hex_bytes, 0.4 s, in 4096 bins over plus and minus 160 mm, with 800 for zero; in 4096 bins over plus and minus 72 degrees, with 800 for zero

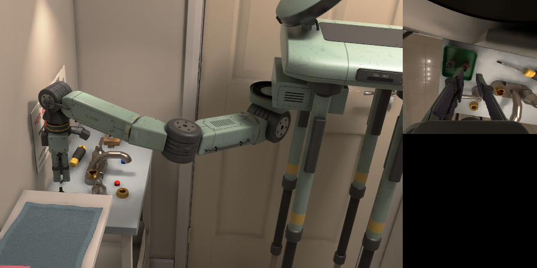R -354 847 1229, 0 100 0, -18 0 98, 26. Camera 954, 3 49 87, 100 -6 0

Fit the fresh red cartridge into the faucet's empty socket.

5EFCEE76C7F77FF858C80
